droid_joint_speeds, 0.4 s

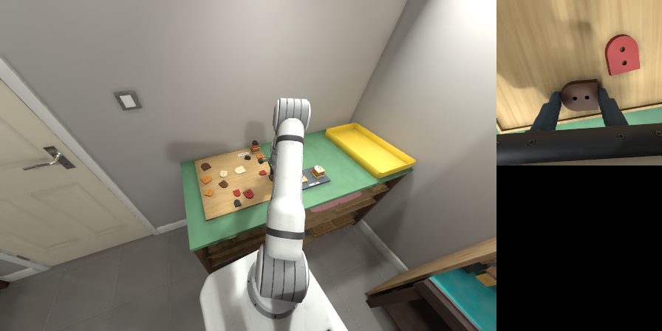R joints 32 50 98 0 32 -111, 532 -299 822, 0 0 -100, 98 -20 0, 49. Torso joints 544. Base. Head -25 45. Camera -2 116 1578, 64 -30 -71, -42 -91 0

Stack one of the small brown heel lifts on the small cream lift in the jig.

[0.02, -0.09, 0.01, 0.00, 0.08, -0.01, 0.63, 0.000, 0.000, 0.000, 0.000, 0.00, 0.00]
